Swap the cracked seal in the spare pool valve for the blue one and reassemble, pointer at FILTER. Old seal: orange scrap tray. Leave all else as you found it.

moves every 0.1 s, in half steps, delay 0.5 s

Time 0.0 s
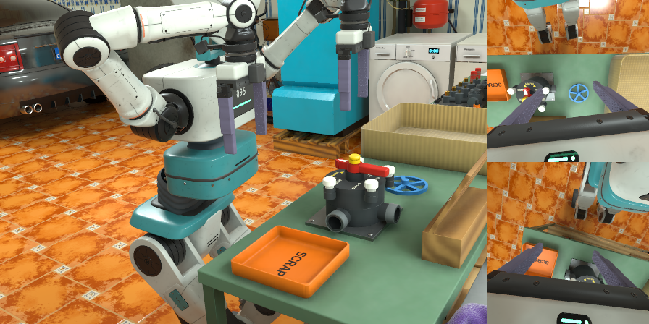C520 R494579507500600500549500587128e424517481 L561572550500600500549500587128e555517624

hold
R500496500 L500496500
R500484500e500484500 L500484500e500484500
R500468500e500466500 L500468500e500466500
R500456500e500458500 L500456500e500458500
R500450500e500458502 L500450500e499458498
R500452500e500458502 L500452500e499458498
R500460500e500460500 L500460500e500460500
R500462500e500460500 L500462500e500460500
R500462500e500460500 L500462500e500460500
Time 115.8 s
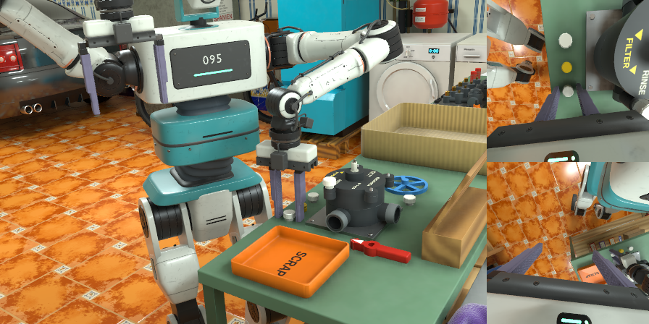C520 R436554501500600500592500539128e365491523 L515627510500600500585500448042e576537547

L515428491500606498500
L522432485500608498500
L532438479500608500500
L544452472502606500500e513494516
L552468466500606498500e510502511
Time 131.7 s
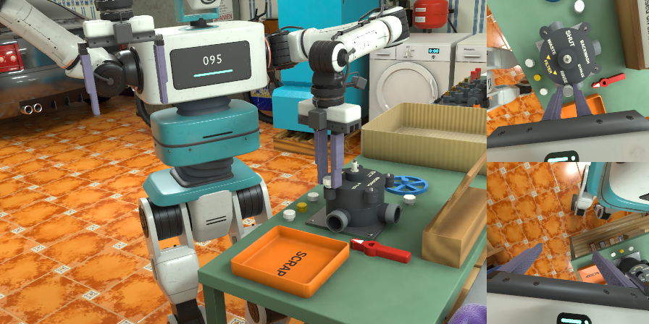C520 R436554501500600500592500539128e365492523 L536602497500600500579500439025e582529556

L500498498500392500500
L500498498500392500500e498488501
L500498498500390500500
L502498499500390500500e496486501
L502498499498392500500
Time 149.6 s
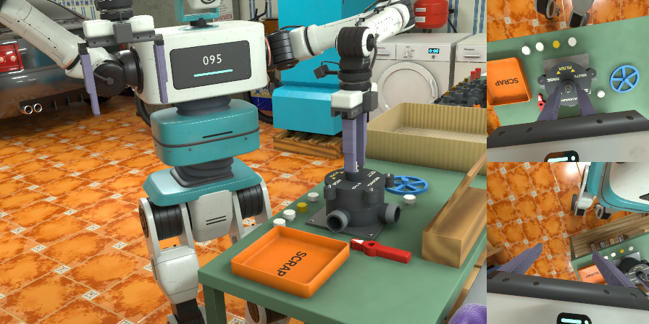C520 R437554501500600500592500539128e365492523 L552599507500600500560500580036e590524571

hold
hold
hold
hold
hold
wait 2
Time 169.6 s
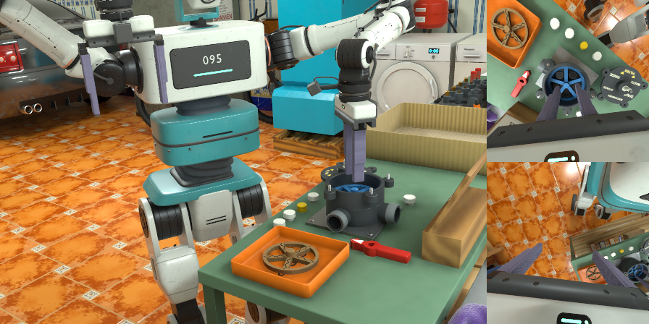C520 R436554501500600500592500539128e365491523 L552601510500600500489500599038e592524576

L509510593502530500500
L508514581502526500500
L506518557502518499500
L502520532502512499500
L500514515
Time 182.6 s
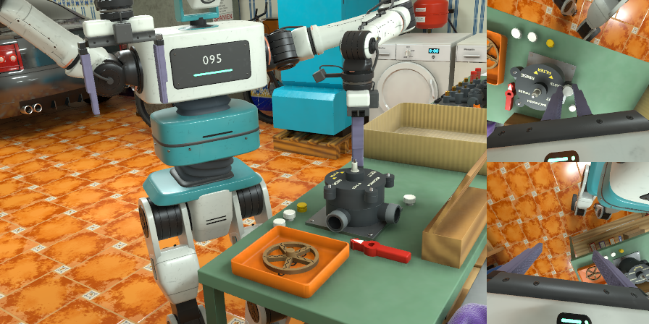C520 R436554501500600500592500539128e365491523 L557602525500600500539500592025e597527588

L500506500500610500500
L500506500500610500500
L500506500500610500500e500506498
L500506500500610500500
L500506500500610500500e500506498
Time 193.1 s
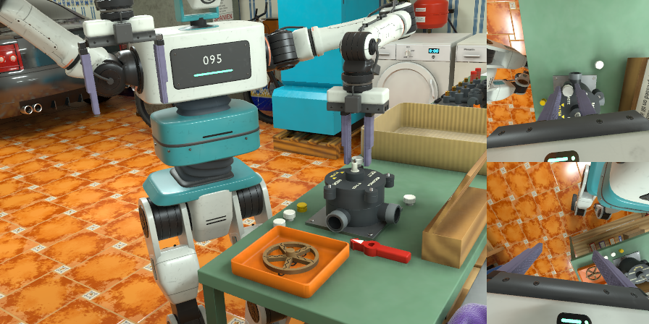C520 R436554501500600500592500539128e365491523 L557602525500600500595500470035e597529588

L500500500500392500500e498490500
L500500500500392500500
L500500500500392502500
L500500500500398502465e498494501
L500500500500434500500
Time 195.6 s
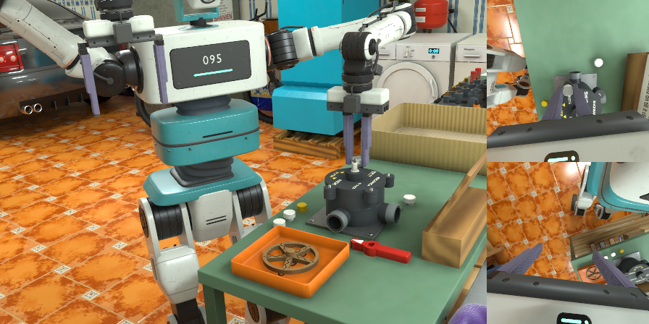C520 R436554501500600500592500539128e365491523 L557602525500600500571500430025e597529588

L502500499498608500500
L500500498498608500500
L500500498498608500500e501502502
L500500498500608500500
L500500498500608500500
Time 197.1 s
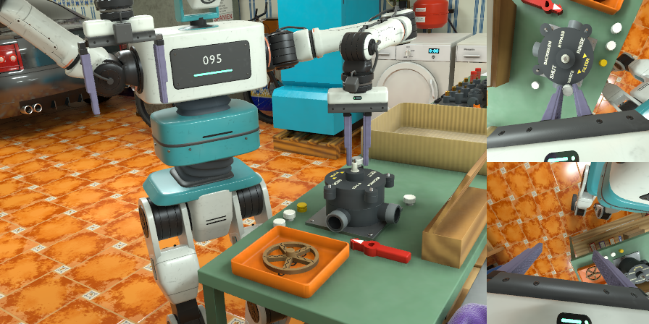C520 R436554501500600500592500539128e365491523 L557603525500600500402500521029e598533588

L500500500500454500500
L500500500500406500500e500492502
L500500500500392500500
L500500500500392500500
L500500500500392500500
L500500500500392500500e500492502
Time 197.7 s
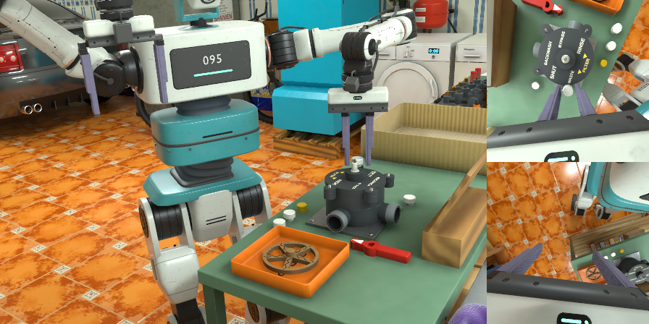C520 R437554501500600500592500539128e365491523 L557602524500600500402500521035e598533588

L500500500500392500500
L498500500500390500500
L500500502500390500500e500494502
L500500500500392500500
L500500500500392500500
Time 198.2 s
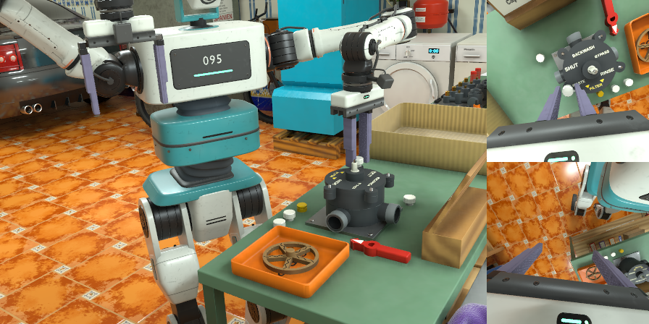C520 R437554501500600500592500539128e365492523 L557602524500600500435500424035e597532588

L500500500500392500500e500490502
L500500500500392500500
L500500500500392500500
L500500500500392500500
L500500500500392500500e500492502
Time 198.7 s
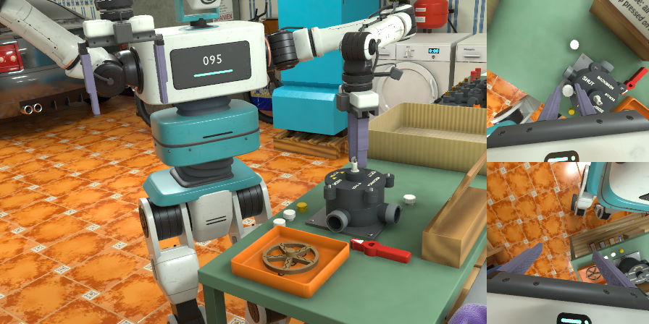C520 R437554501500600500592500539128e365492523 L557602525500600500524500403035e597531588

L500500500500390502500
L500500500500390502500
L500500500500392500500e498492500
L500500500500392500500
L500500500500392500500
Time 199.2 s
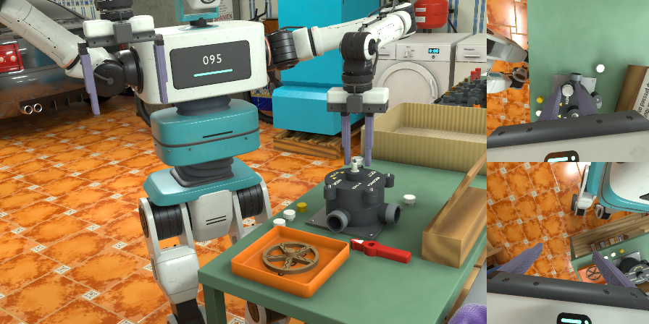C520 R437554501500600500592500539128e365491523 L557603525500600500598500481035e597529588

L500500500500392500500e498492500
L500500500500392500500
L500500500500398502465
L500500500500434502500
L500500500500474500500
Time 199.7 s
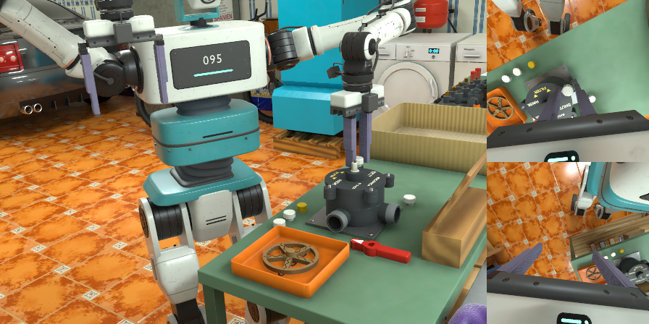C520 R436554501500600500592500539128e365491523 L557602524500600500566500575035e597528588

L500500500500496500500
L498500500500512500500e498492500
L498500500500550500500
L498500500500590500500
L500500500500608500500
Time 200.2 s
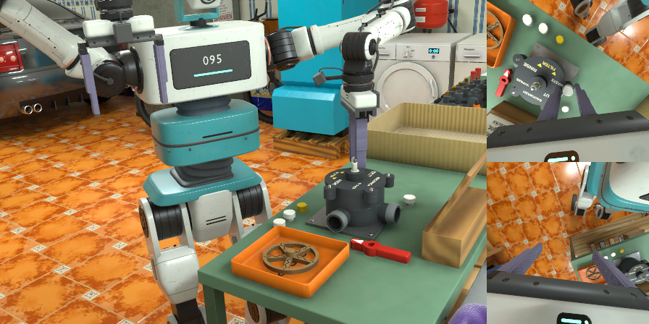C520 R437554501500600500592500539128e365492523 L557603525500600500492500600035e597527588

L500500500500610500500e502506500
L500500500500608500500
L500500500500608500500e500500500
L500500500500610500500
L500500500500610500500
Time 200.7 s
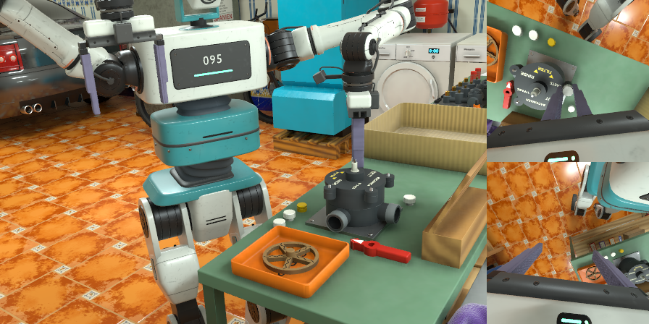C520 R437554501500600500592500539128e365492523 L557603525500600500536500593025e597527588

L500500500500608500500
L500500500500608500500e502504500
L500500500500608500500
L502500500500610500500
L502500500500610500500e501504502
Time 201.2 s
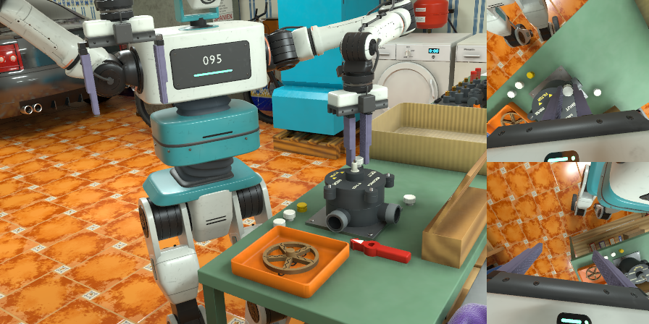C520 R436554501500600500592500539128e365492523 L557603524500600500597500526025e597528588

L502500500500608500500
L502500500500608500500
L502500500500608500500e501502502
L502500500500608500500
L502500499500610500500
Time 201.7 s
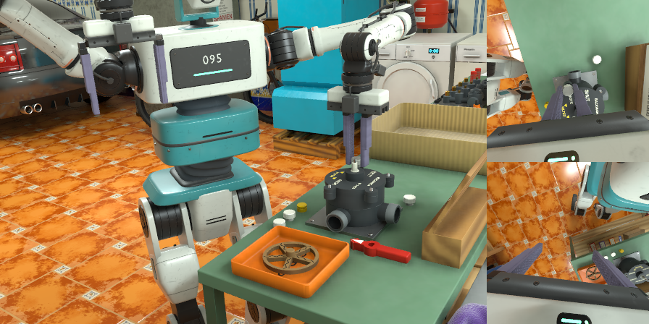C520 R436554501500600500592500539128e365491523 L557603524500600500563500422025e597530588

L502500499500610500500e500500500
L502500499500608500500
L502500499500608500500
L500500498500608500500
L500500498500608500500e500498500
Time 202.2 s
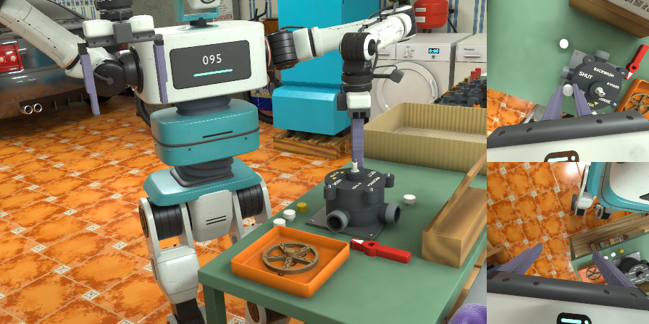C520 R436554501500600500592500539128e365491523 L557603525500600500465500406025e598532588

L500500498500602500510
L500500498500564500500
hold
hold
L500500500500500500500
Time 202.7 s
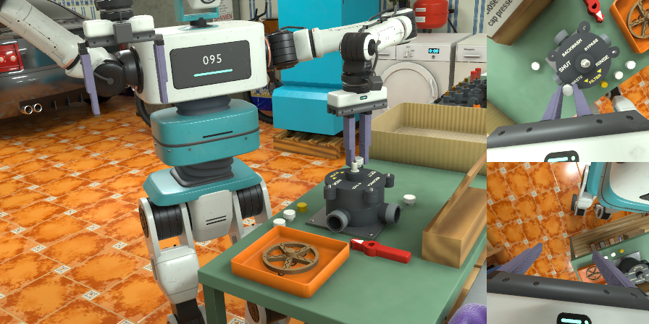C520 R437554501500600500592500539128e365491523 L557603525500600500404500472025e598533588

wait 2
L500500500500454500500
L500500500500406500500
L500500500500392500500e500492502
L500500500500392500500
L500500500500392500500
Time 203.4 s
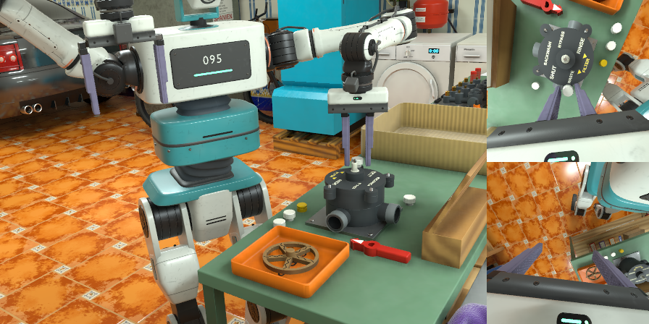C520 R436554501500600500592500539128e365491523 L557603524500600500402500521035e598533588

L500500500500392500500e500492502
L500500500500390500500
L498498500500390500500
L500500502500392500500
L500500500500392500500e500492502
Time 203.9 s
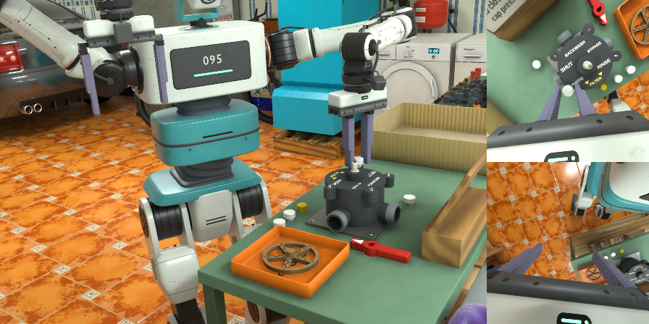C520 R436554501500600500592500539128e365492523 L557603524500600500415500448035e598532588

L500500500500392500500
L500500500500392500500
L500502500500390500500e500496500
L500500500500390500500
L500500500500392500500e500492502
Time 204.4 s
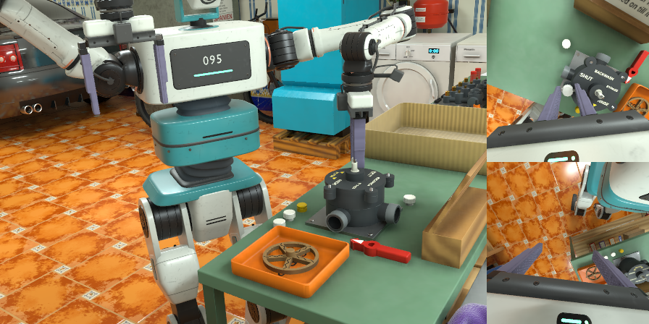C520 R437554501500600500592500539128e365492523 L557603525500600500513500401035e597531588

L500500500500392502500
L500498500500392502500
L500500500500390500500e498492500
L500502500500390500500
L500500500500392500500
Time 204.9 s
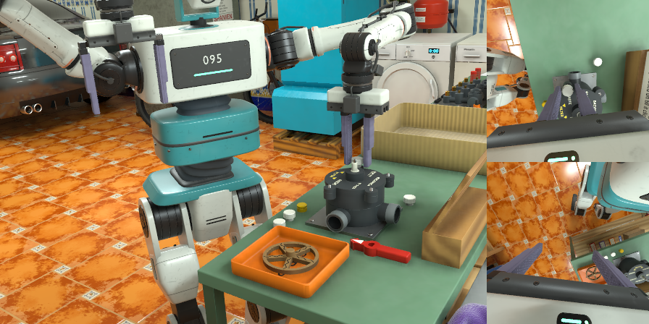C520 R437554501500600500592500539128e365491523 L557603524500600500588500452035e597530588

L500500500500392500500e498490500
L500500500500392502500
L500498500500390502500
L500500500500398500500e498492500
L500500500500438500500
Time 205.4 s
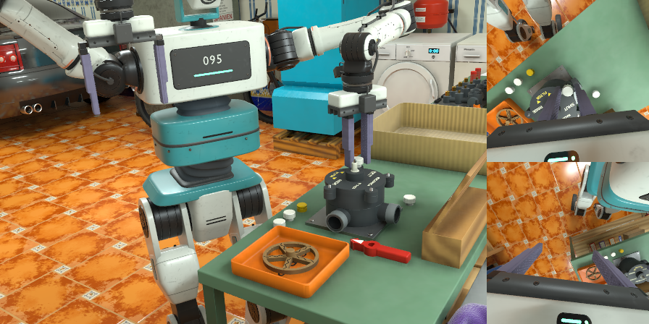C520 R436554501500600500592500539128e365492523 L557603524500600500580500560035e597528588

hold
L500500500500496500500
L500500500500500500465
hold
hold
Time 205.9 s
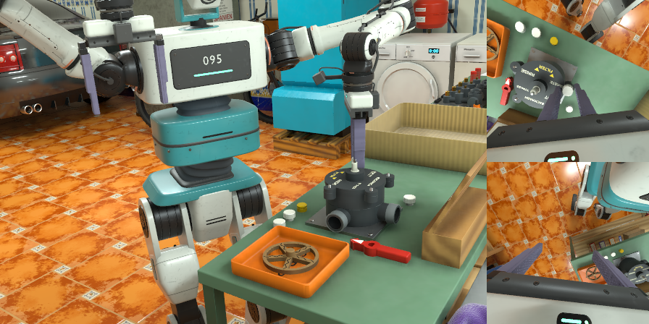C520 R437554501500600500592500539128e365492523 L557603524500600500495500600035e596526588

hold
hold
hold
L500500500500506500500
L500500500500542500500
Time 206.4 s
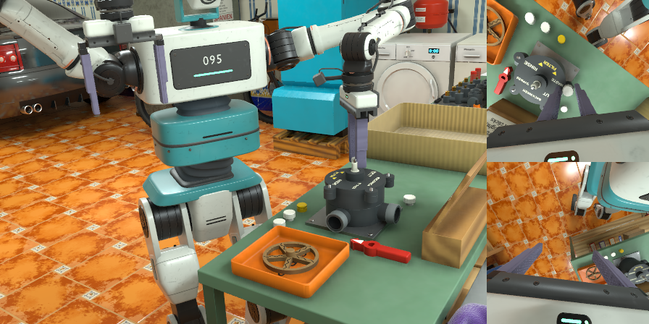C520 R436554501500600500592500539128e365492523 L557603525500600500491500600035e596526588

L500500500500582500500
L500500500500598500500e500504498
L500500500500600500500
L500500500500600500500
L500500500500600500500e500502500
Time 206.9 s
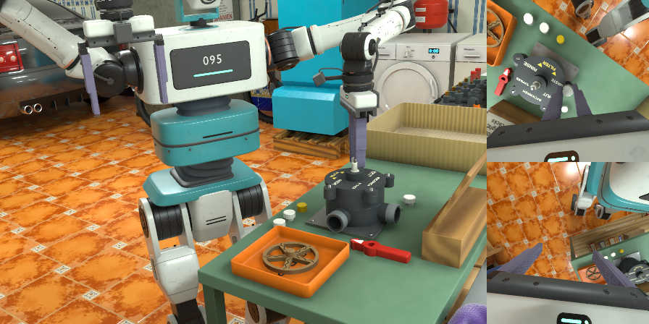C520 R437554501500600500592500539128e365492523 L557603525500600500497500600025e596526588

L500500500500600500500
L500500500500602500500
L500500500500602498500
L500500500500600498500e500500498
L500500500500600500500
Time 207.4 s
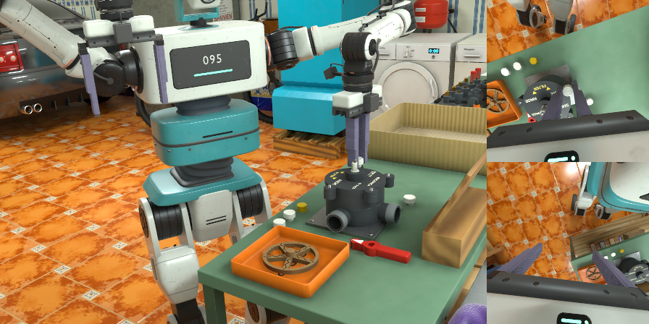C520 R437554501500600500592500539128e365491523 L557603525500600500584500554025e597528588

L500500500498600500500
L500500500498600500500e500502500
L500500500498602500500
L500500500498602500500
L500500500498600500500
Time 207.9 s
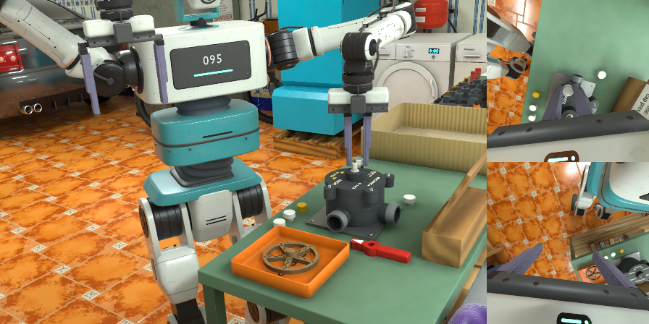C520 R436554501500600500592500539128e365491523 L557603525499600500592501461025e597529588

L500500500498600500500e500498502
L500500500498600500500
L500500500498600500500
L500500500498600500500
L500500500498600500500
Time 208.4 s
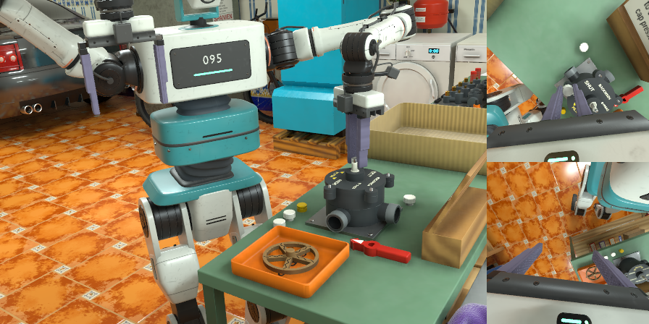C520 R436554501500600500592500539128e365491523 L557603525499600500521500402025e597531588

L500500500498602500500e501498504
L500500498498602500500
L500500498498600500500
L500500500500600500500
L500500500500596500517
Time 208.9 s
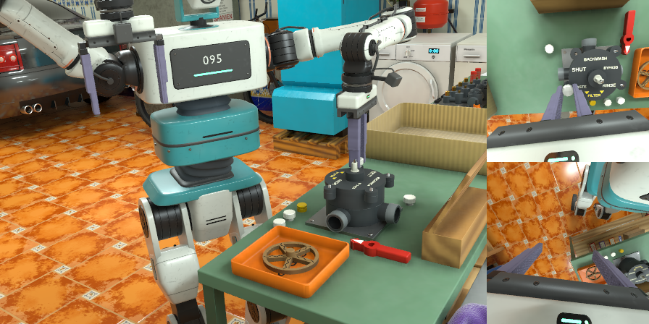C520 R437554501500600500592500539128e365491523 L557603525500600501432500427025e598532588

L500500500500562500500e500500500
hold
hold
hold
hold
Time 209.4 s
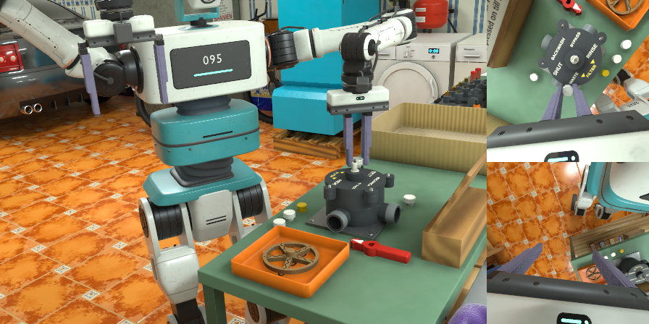C520 R436554501500600500592500539128e365491523 L557603525500600500401500512025e598534588

hold
hold
L500482500500478500500
L498466500500452500500
L485466494500428500500e494478490
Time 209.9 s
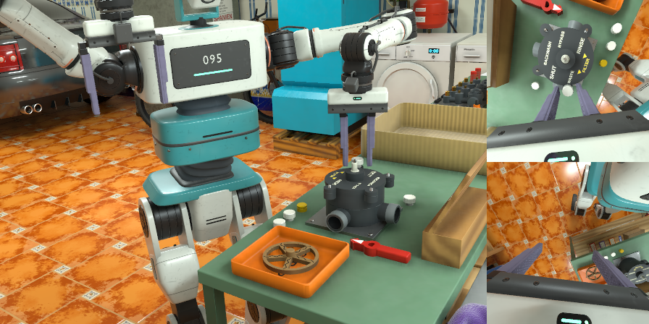C520 R436554501500600500592500539128e365491523 L557603525500600500402500521042e598533588

L468474490500410500500e490476475
L443486479500400500500e483476452
L424498473500396500500e475472436
L416506473500396502500e466472430
L414510472500394502500
L414518472500394502500
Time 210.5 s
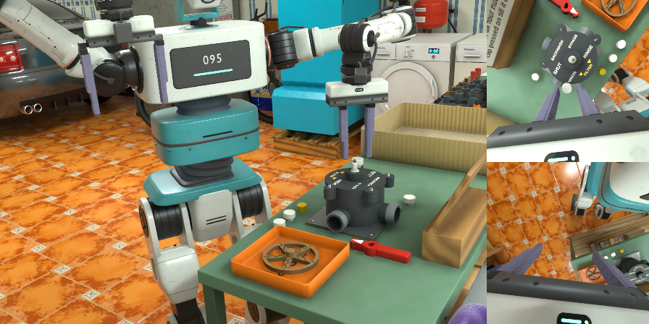C520 R437554501500600500592500539128e365491523 L555597524500600500402500479042e596529585

L418528473500394502500e452486428
L426542475500394500500e453492434
L436554477500396500500e456506439
L453566484500398502500e466514454
L471570491498402501500e475518467
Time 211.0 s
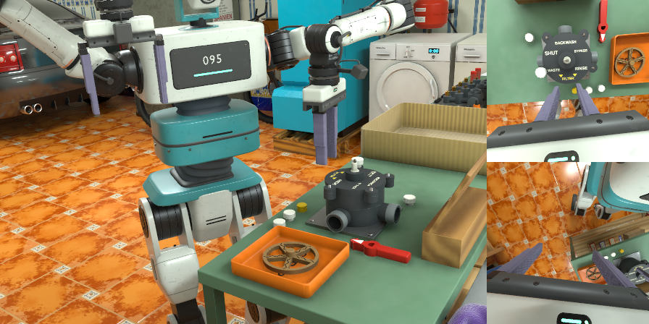C520 R436554501500600500592500539128e365491523 L533597516500600500464500407042e587523565

L487558495498416501500e488518481
L494538499500436502500
L500518500500464500500
L500506500
hold
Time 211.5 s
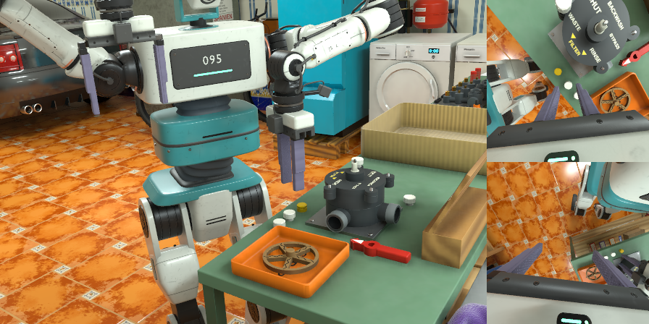C520 R436554501500600500592500539128e365492523 L516612511500600500558500419042e575524550

hold
hold
L500516500
L500534500
L500538500
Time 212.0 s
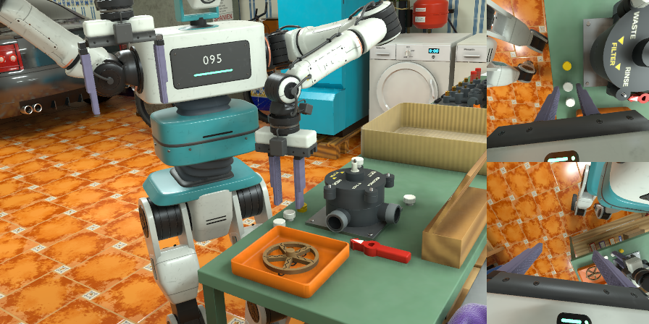C520 R436554501500600500592500539128e365491523 L515619510500600500585500448042e574526548

L500530500
L500516500
hold
hold
L500500500500500502460
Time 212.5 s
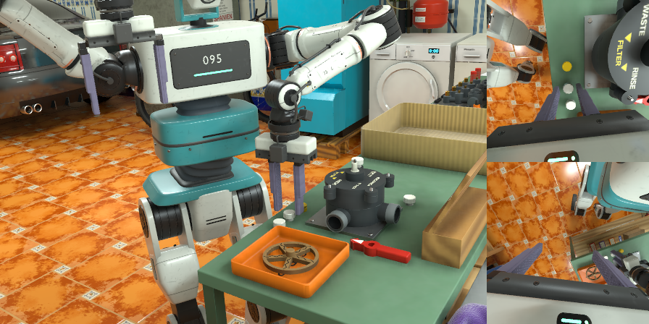C520 R437554501500600500592500539128e365491523 L515625510500600500585500447042e574529547

L500500500500500500460
L500500500500500500460
hold
L500500500500500500468
hold
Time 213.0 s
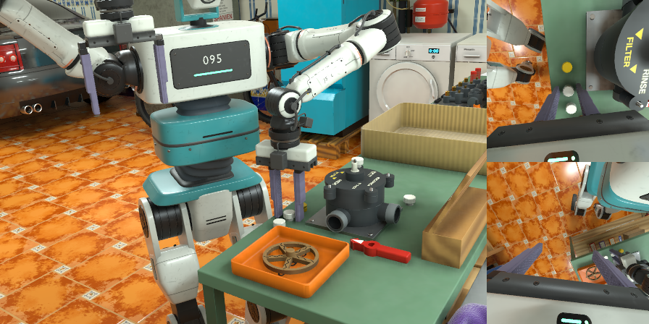C520 R436554501500600500592500539128e365491523 L515627510500600500585500447042e574531546

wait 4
L502478499500474500500e499484504
L502456499500446500500e501468511
L507436498500424500500e506460518
L514422493500410500500e508454525
L526418486502402500500e509452529
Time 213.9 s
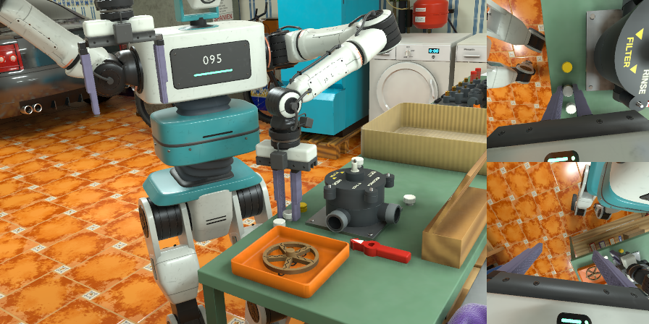C520 R437554501500600500592500539128e365491523 L515627510500600500585500447025e574531547

L536424480501400502500e511456532
L550436474500398500500e512466532
L564452469500398500500e511474530
L571468462500398500500e511484523
L578480460500398500500e508490517
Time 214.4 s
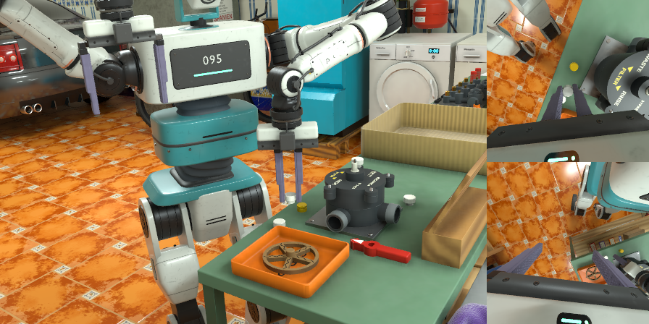C520 R437554501500600500592500539128e365492523 L517611509500600499600500509025e576519552

L579492458500398500500e506496510
L579498458500398498500e501498504
L576504461500400498500e498500500
L567508463499406498500e499504496
L548514475498420500500e499504496
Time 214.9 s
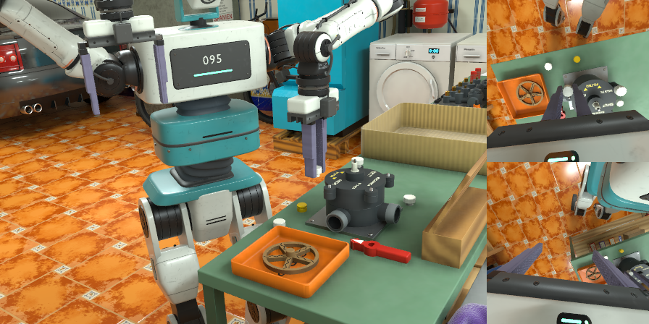C520 R436554501500600500592500539128e365491523 L534597501499600500547500588025e579513559

L528516487498440500500e497502495
L512510493498466500500
hold
hold
hold
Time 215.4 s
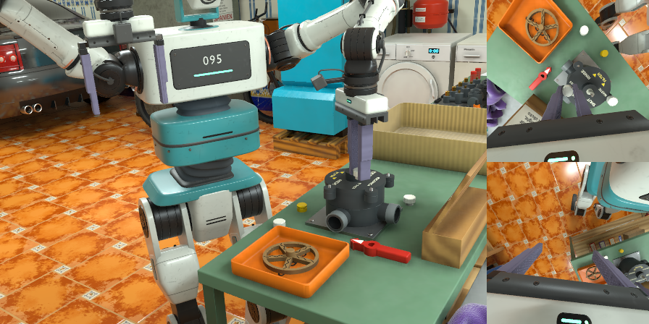C520 R437554501500600500592500539128e365491523 L554598490500600500457499590025e579514559

L500504502
L500510502
L500514502
L500514500500508500500
L500510500500546498500
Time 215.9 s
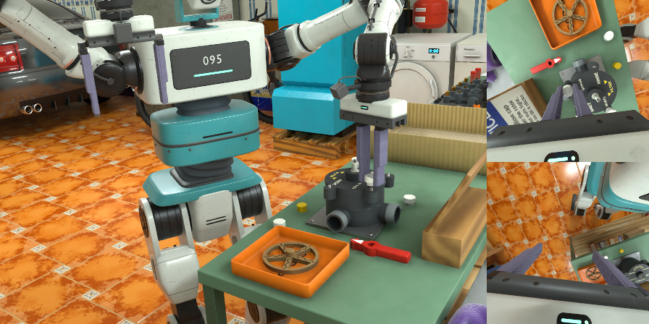C520 R437554501500600500592500539128e365492523 L556600489500600499438500579025e579514559

L500506500500588498500e505512497
L500506500500606500500
L500506500500610500500
L500506500500610500500e506516500
L500506500500610500500
